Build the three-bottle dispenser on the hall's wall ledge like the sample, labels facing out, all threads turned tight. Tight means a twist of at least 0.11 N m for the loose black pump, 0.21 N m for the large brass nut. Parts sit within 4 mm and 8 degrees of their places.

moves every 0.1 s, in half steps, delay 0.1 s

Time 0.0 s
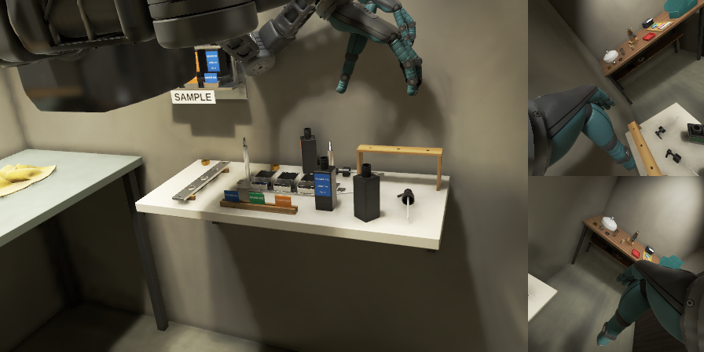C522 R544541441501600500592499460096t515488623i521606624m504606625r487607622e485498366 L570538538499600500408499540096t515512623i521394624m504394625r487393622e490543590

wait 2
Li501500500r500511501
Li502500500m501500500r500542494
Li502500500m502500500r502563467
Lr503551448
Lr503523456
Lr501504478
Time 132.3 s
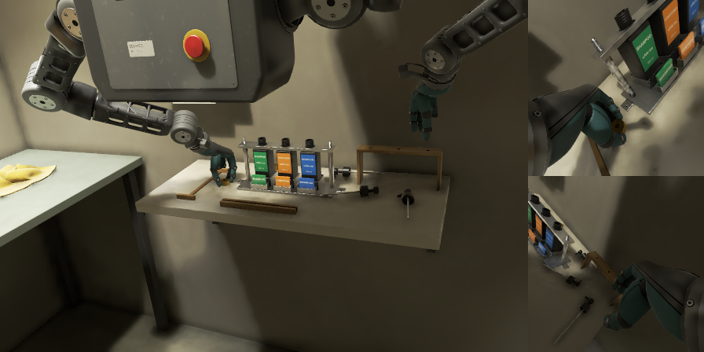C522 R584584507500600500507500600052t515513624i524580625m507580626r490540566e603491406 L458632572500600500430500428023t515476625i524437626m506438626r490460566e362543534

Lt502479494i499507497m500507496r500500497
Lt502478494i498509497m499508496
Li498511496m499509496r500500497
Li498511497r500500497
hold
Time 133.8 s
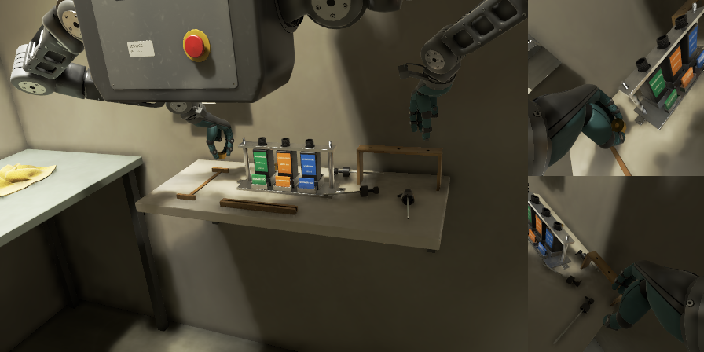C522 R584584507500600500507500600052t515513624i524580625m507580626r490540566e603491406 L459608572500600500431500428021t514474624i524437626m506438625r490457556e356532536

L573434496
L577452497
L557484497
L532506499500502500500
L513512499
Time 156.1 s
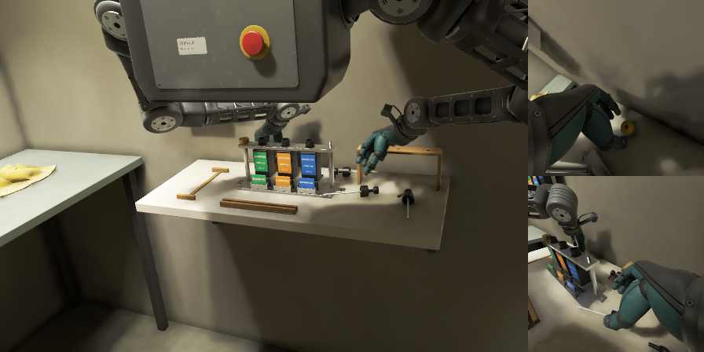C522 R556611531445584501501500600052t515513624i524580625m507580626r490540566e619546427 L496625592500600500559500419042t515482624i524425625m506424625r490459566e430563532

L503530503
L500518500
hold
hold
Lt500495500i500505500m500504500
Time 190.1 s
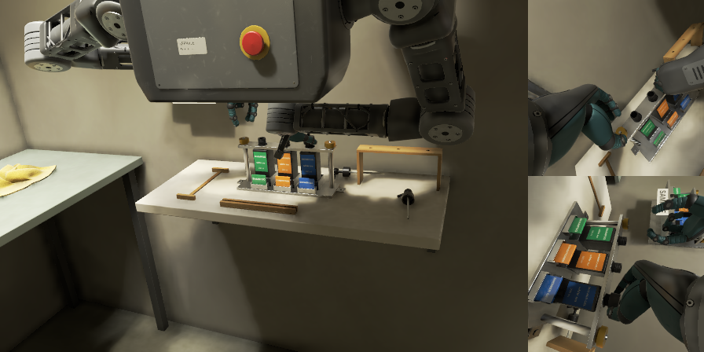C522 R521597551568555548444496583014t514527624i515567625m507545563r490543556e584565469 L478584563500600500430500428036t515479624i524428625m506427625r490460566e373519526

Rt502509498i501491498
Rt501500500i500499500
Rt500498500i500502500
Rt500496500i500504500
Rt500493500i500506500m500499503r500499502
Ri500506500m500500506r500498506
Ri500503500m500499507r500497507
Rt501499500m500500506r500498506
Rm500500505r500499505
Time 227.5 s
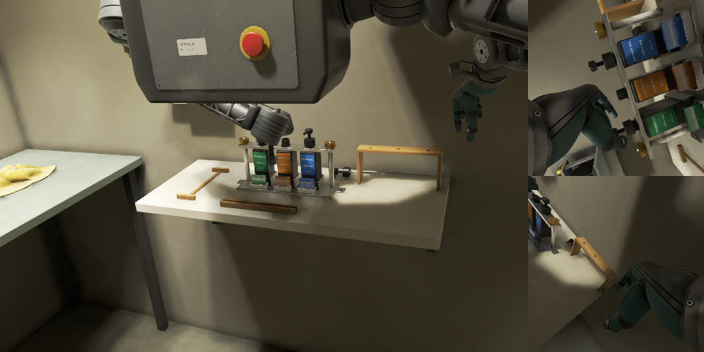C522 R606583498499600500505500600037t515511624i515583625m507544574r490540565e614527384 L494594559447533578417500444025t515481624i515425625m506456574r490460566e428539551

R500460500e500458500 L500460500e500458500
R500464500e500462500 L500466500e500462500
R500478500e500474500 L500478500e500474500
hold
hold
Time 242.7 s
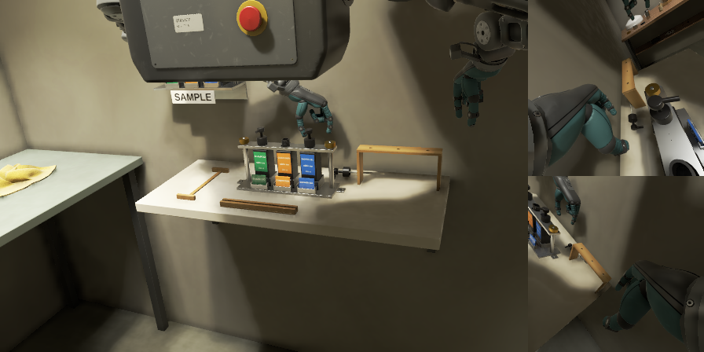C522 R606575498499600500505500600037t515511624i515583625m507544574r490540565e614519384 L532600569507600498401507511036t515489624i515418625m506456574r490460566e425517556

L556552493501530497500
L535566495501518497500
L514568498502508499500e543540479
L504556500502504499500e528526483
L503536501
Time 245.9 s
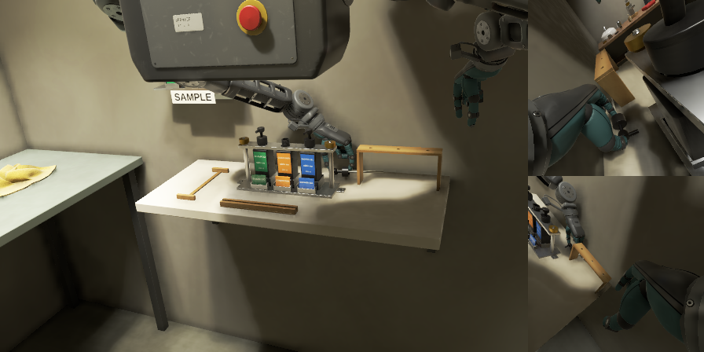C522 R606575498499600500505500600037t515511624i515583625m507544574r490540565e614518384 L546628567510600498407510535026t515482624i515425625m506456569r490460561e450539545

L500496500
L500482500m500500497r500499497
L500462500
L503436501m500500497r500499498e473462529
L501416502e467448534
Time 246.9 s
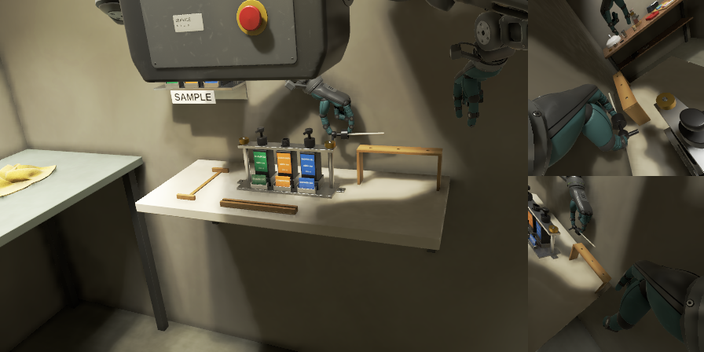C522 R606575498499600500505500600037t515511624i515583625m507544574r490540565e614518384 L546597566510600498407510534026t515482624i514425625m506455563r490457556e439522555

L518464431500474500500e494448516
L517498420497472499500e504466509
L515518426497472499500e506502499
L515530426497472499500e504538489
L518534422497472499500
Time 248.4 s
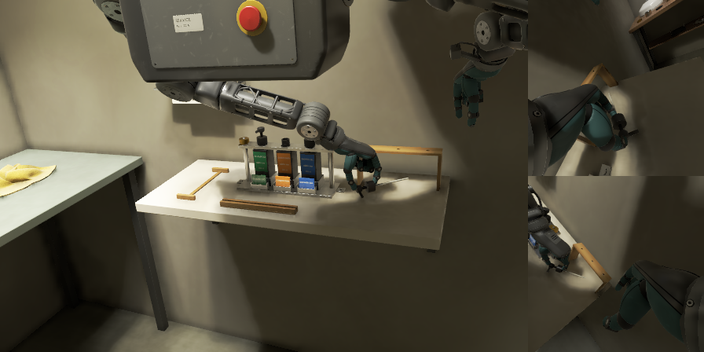C522 R606575498499600500505500600037t515511624i515583625m507544574r490540565e614519384 L555626526510599503402511483026t515482624i514425625m506455563r490457556e443546541

L499504503
Lt500485497
hold
L500500500
L500504500
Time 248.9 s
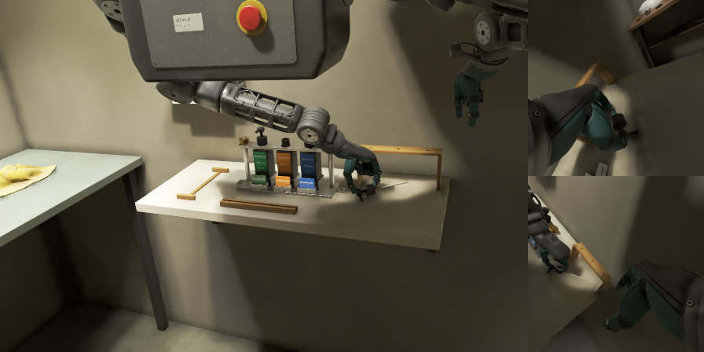C522 R606575498499600500505500600037t515511624i515583625m507544574r490540565e614518384 L555627527510599503402510483026t514481624i514425625m506455563r490457556e443547540

L500508500
L500510500
L500510500
L500510500
L500500500
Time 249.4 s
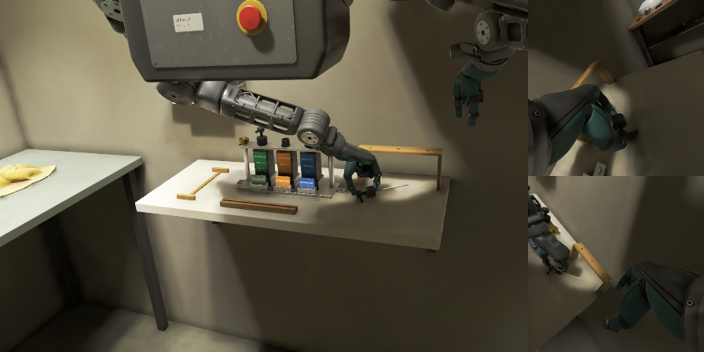C522 R606575498499600500505500600037t515511624i515583625m507544574r490540565e614518384 L555628527510599503402511483026t514481624i514425625m506455563r490457556e444548539

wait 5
Lt501491499i501509499
Lt500498500i500501500
Lt500502500i500498500
Lt500504500i500496500
Lt500506500i500494500m500501502r500501502
Lt501506500i501494500m500501506r500501505
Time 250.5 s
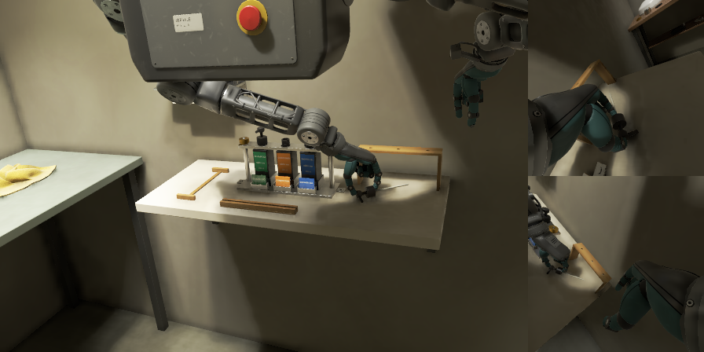C522 R606575498499600500505500600037t515511624i515583625m507544574r490540565e614518384 L555628527510599503402510483030t514484624i514423625m506455563r490457556e444548539

Lt501503500m500502507r500502506
Li501499500m500501507r500502506
Lm500500506r500501505
Lr500500504
hold
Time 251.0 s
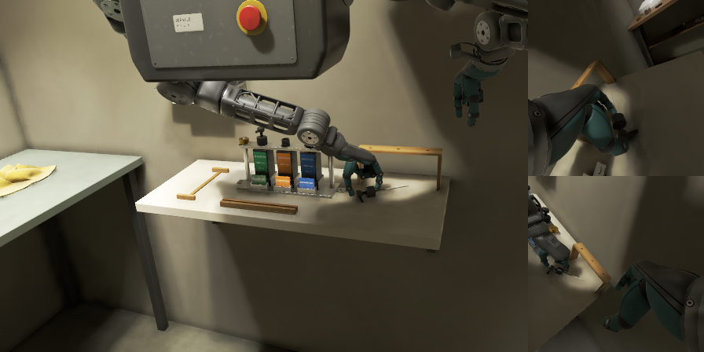C522 R606575498499600500505500600037t515511624i515583625m507544574r490540565e614518384 L555628527510599503402510483036t515489624i515417625m506457572r490460564e444548539

hold
R488508507499498494500t500504500i500495500 L500480500
R475518518501496488500 L497460499
R469522524502496486500t500504500i500495500e536474541 L492452501
R468526523502496484500t500504500i500496500 L484456498501498502500
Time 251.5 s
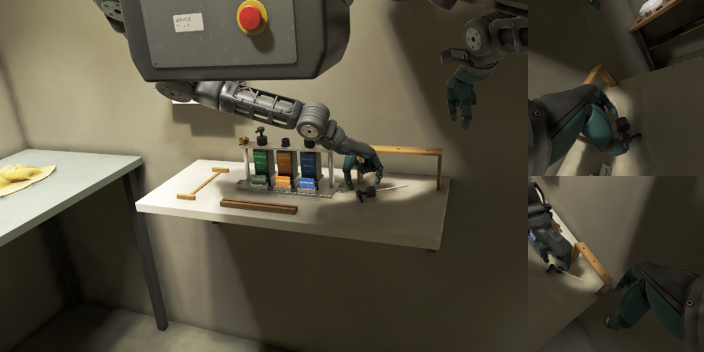C522 R602578501505600501503499600032t515514624i515578625m507544574r490540565e616517387 L555623527510599503402511483037t515489624i515417625m506457574r490460566e443546540

R470526522501496482500t500501500i500499500e530490548 L481458497500496500500
R468528523501496482500t500501500i499499500e500550535 L471460498498494501500
R456536528501494478500t500504500i500496500e468610527 L447462495499490503500
R440544533500494476500t500502500i500499500 L425464494499486503500
R432548539501492471500t501506499i501494499m500500499e428638540 L409466492499482503500e416488498
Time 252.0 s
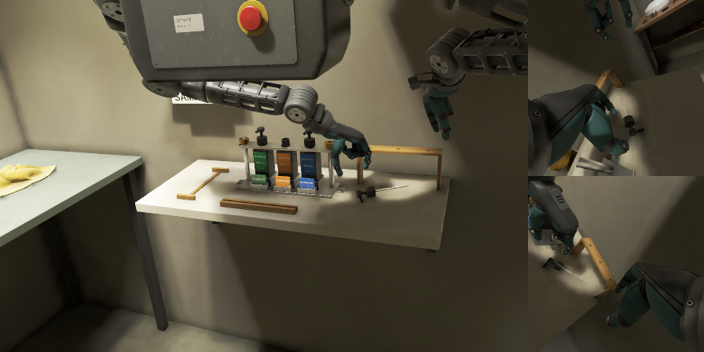C522 R595585507521598502499498600027t515517624i515575625m507544574r490540565e619525397 L548613526509600503403510479037t515489624i515417625m506457574r490460566e434543543

R432552543501490467500t500499500i500501500m499500500e418628547 L405466492497482503500e412484493
R431554546503490466500 L401464493497480503500e408478490
R431552546503492466500 L402464500499480503500e408474486
R432552545503492466500 L403462512499480503500e408464486
R432554545503490466500 L405462522497480503500e410454485
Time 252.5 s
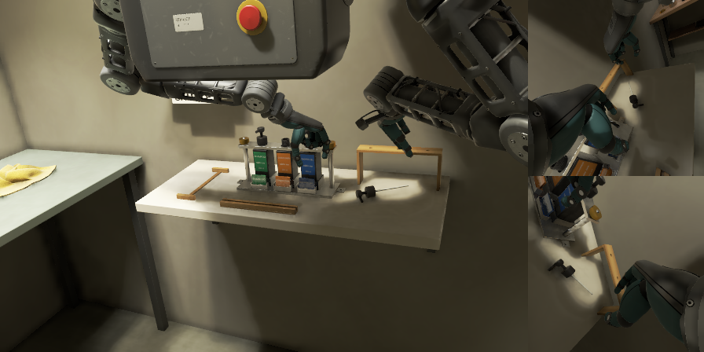C522 R577598519548588506491498600026t515518624i515575625m506544574r490540565e598556410 L522603524507600503408507462037t515489624i515417625m506457574r490460566e410538541

R438552543502490469500m501500500 L409462536497480503500e416446482
R444548538502492471500 L416462548497480503500e422438482
R461542526502494479500 L424462562497478503500
R480534513 L432462574499480503500
R497520503501500497500 L436464578499480503500
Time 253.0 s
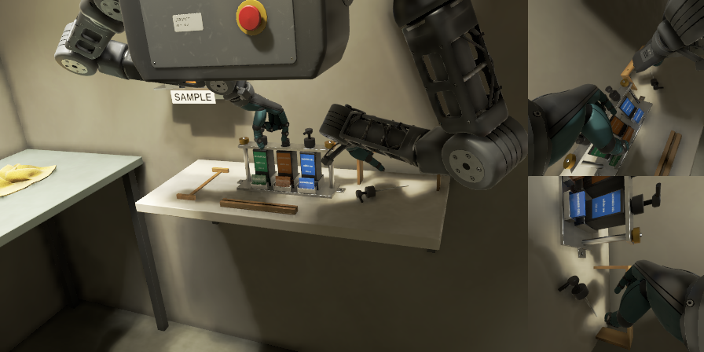C522 R562611530569571512483500599026t515518624i515575625m507544574r490540565e582568423 L496592537503600501418503443037t515489624i515417625m506457574r490460566e387523536

R500508500 L435464576499482503500
L435466570499482503500
L440470561497482503500
L457486547499486503500
L474504531501492502500
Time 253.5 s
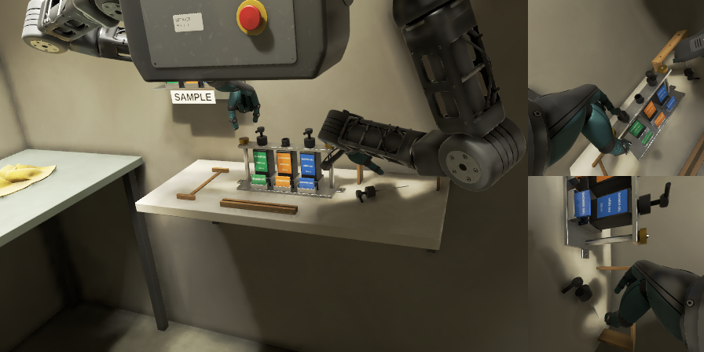C522 R562613530570571512484500599026t515518624i515575625m507544574r490540565e581568423 L480583555501600500428501431037t515489624i515417625m506457574r490460566e375508529

L489508514
L495504504
hold
hold
hold
Re524492516
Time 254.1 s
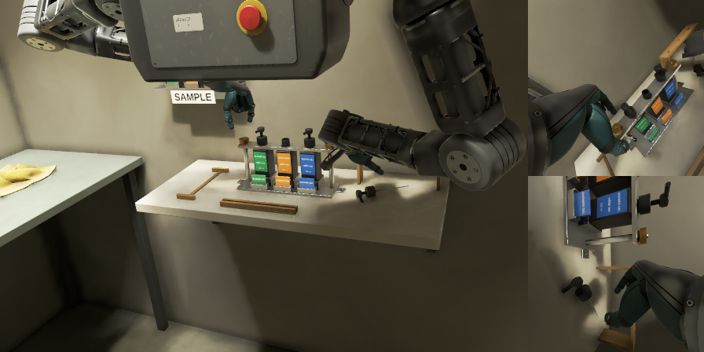C522 R562613530569571512484500599026t515518624i515575625m507544574r490540565e581568423 L477584559500600500431500428037t515489624i515417625m506457574r490460566e373507528

Re545482533
Re551478541
Re546476541
R500500500e545474542
Re541472543
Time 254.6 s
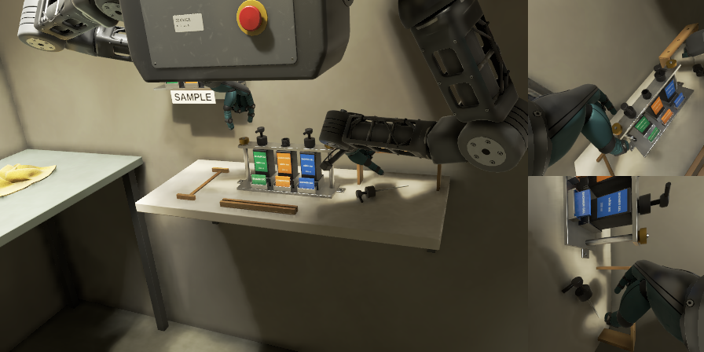C522 R562613530570571512484500599026t515518624i515575625m507544574r490540565e591564431 L477584559500600500431500428037t515489624i515417625m506457574r490460566e373507528

Re535474539
hold
hold
hold
R500500500
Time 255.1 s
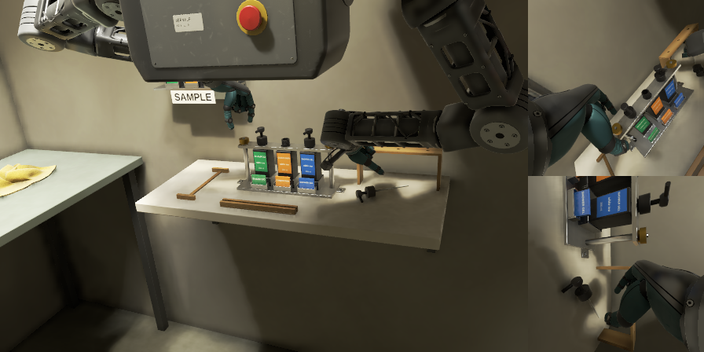C522 R562613530570571512484500599026t515518624i515575625m507544574r490540565e598559438 L477584559500600500431500428037t515489624i515417625m506457574r490460566e373507528

hold
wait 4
R493516499
R486532498498498501500e488506507
R479542498e484510509
R482544499e481512506
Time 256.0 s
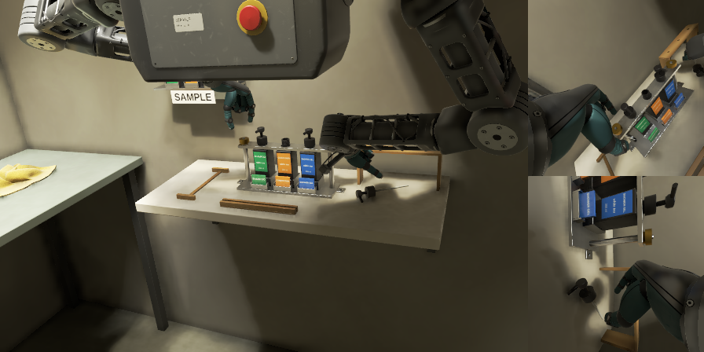C522 R560617530569571512483500599026t515518624i515575625m507544574r490540565e596560439 L477584559500600500431500428037t515489624i515417625m506457574r490460566e373507528

R485542496e482512504
R492538497
R497534499
R500528500
R500516500
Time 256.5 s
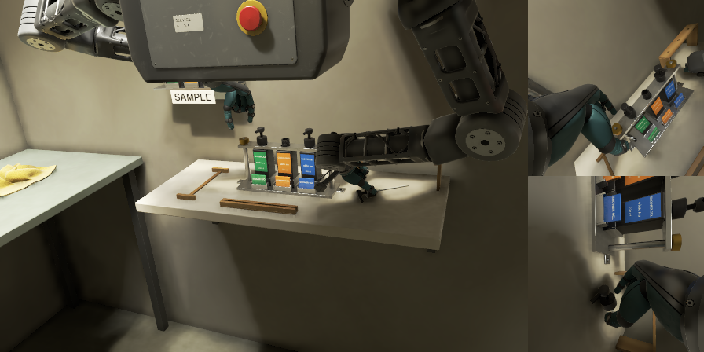C522 R557627529569571512483501599026t515518624i515575625m507544574r490540565e592563440 L477584559500600500431500428037t515489624i515417625m506457574r490460566e373507528

hold
hold
Rt500505500i500495500
hold
Ri500495500
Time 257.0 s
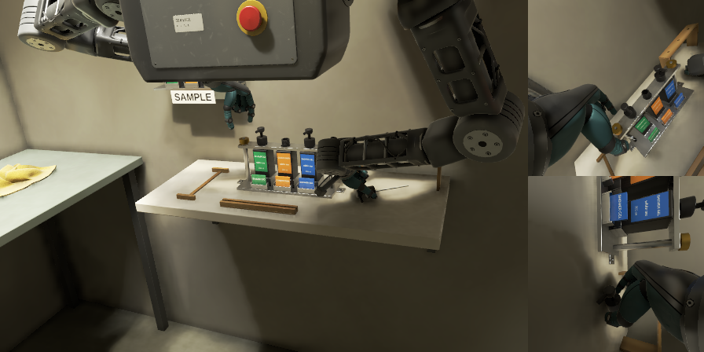C522 R557629529569571512483501598025t515519624i515574625m507544574r490540565e591563440 L477584559500600500431500428037t515489624i515417625m506457574r490460566e373507528

Rt500504500i500495500
Rt500504500i500495500
Rt500504500i500495500
Rt500502499i500497499
Rt501509498i501491497m500500498r500500499
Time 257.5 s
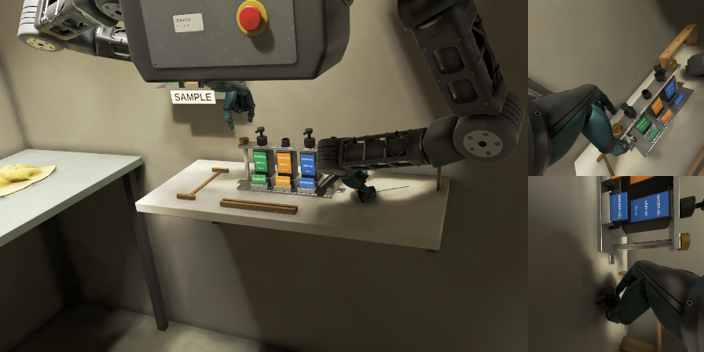C522 R557629529569571512483501599016t515524624i515567626m507544574r490540565e591563440 L477584559500600500431500428037t515489624i515417625m506457574r490460566e373507528

Rt501516496i502484495m500500497r500500497
Rt502518495i503483495m500500497
Rt502518495m500500497r500500497
Rm500500497r500500497
Ri502482495m500500497
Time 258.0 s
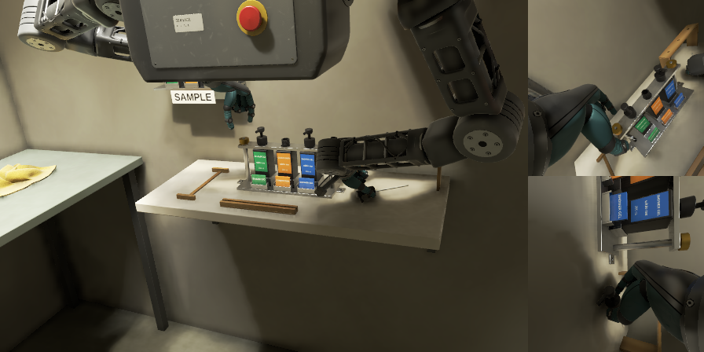C522 R557629529569571512483501599014t515526624i516566625m507544571r490540562e591563440 L477584559500600500431500428037t515489624i515417625m506457574r490460566e373507528

Rm500500497r500500497
hold
R500498500m500500497r500501497
R500480500
R500458500m500500497
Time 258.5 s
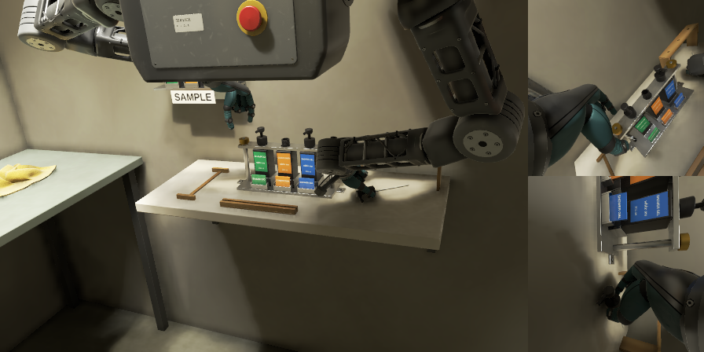C522 R557629529569571512483501599014t515526624i516566625m507544566r490541558e591563440 L477584559500600500431500428037t515489624i515417625m506457574r490460566e373507528

R495432504500500504500m500501498r500501499
R489414505500500509500e523484503
R476408506497500519500
R465412509495502528500m500500499r500501499
R456424509496502535500
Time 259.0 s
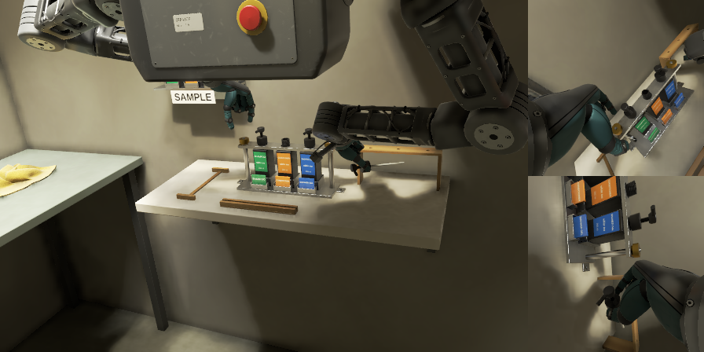C522 R553609530561578511483500598014t515526624i516566625m507545563r490542556e596560440 L477584559500600500431500428037t515489624i515417625m506457574r490460566e373507528

R453434512496502537500
R455440511496502537500
R453440512495502537500
R455442511495502537500e492502521
R456442515495502537500e491502524
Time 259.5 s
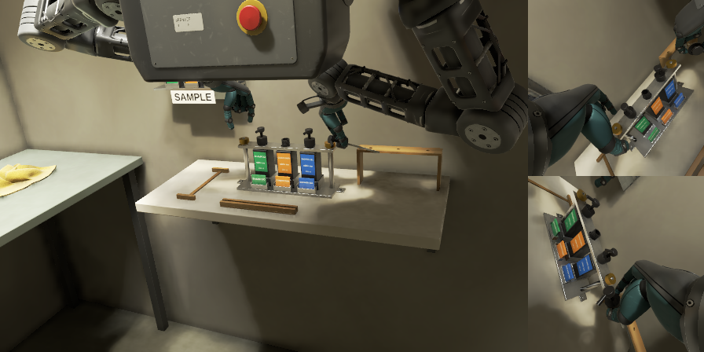C522 R539592532531595506484499599014t515526624i516566625m507545563r490543556e595560442 L477584559500600500431500428037t515489624i515417625m506457574r490460566e373507528

R460442518496502537500e485504522
R459442520496504537500e481504521
R462442523495502537500
R464442527495502539500
R465444531495502539500
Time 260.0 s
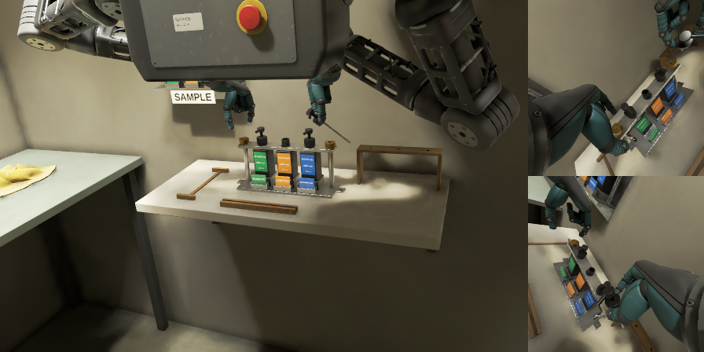C522 R527576537497600501486498599014t515526624i516566625m507545563r490543556e591561449 L477584559500600500431500428037t515489624i515417625m506457574r490460566e373507528

R466446532496502537500
R470444537496502537500
R471444539495502537500
R472446541495502537500
R473446543497502538500
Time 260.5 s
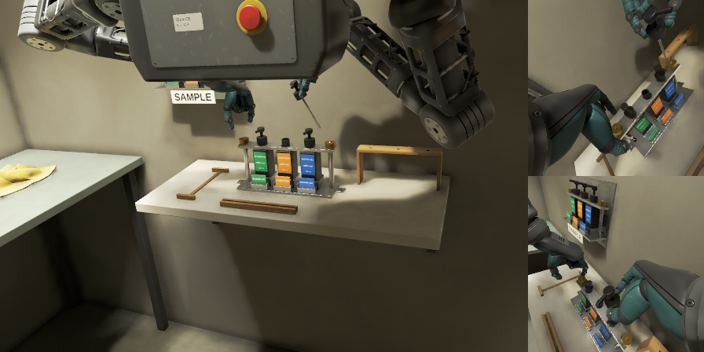C522 R518562546466594497488499599014t515526624i516566625m507545563r490543556e584562457 L477584559500600500431500428037t515489624i515417625m506457574r490460566e373507528

R473448543497502538500t503517496e479496531
R472456541496502537500e497486532
R474484540496504535500e508488518
R478520534497504532500e507498501
R485556520498502521500e500510480
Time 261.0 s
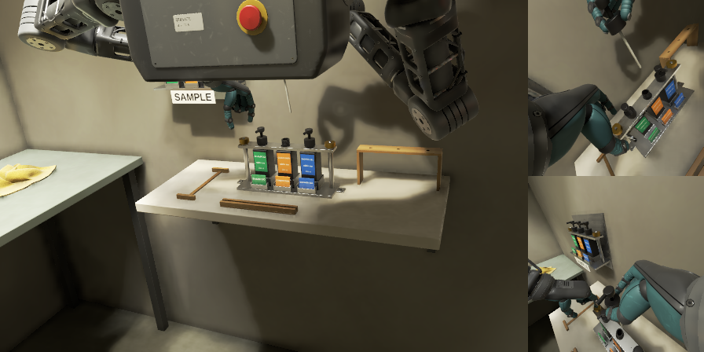C522 R509551558434575495491499600014t516526624i516566625m507545563r490543556e580560465 L477584559500600500431500428037t515489624i515417625m506457574r490460566e373507528

R492576508500500509500
R498570501
R499552498
R502526499
hold
